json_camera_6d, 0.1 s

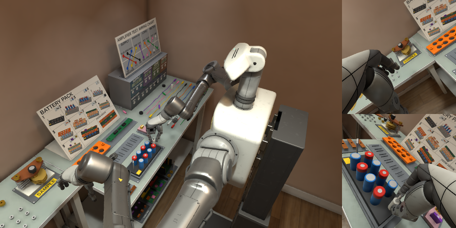R -95 138 1347, -5 88 48, -100 -2 -7, 4, tips 16 35 134, 17 62 136, 7 48 69, -11 46 61. L -316 265 874, -6 78 62, 89 33 -33, 104, tips 9 10 133, 25 -112 135, 7 -113 135, -11 -113 131. Base. Camera 1013, 5 -78 -62
{"right": {"position": [-0.095, 0.138, 1.347], "rotation": [0.055, 0.478, -0.877, -0.997, -0.019, -0.073], "gripper": 0.004, "thumb": [0.016, 0.035, 0.134], "index": [0.017, 0.062, 0.136], "middle": [0.007, 0.048, 0.069], "ring": [-0.011, 0.046, 0.061]}, "left": {"position": [-0.316, 0.265, 0.874], "rotation": [0.460, -0.530, 0.713, 0.886, 0.325, -0.330], "gripper": 0.104, "thumb": [0.009, 0.010, 0.133], "index": [0.025, -0.112, 0.135], "middle": [0.007, -0.113, 0.135], "ring": [-0.011, -0.113, 0.131]}, "base": [0.000, 0.000, 0.000]}

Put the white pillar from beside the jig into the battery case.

{"right": {"position": [-0.095, 0.145, 1.352], "rotation": [0.055, 0.477, -0.877, -0.997, -0.020, -0.074], "gripper": 0.000, "thumb": [0.017, 0.044, 0.133], "index": [0.018, 0.054, 0.134], "middle": [0.007, 0.048, 0.069], "ring": [-0.011, 0.046, 0.061]}, "left": {"position": [-0.316, 0.265, 0.874], "rotation": [0.460, -0.530, 0.713, 0.886, 0.325, -0.330], "gripper": 0.104, "thumb": [0.009, 0.010, 0.133], "index": [0.025, -0.112, 0.135], "middle": [0.007, -0.113, 0.135], "ring": [-0.011, -0.113, 0.131]}, "base": [0.000, 0.000, 0.000]}
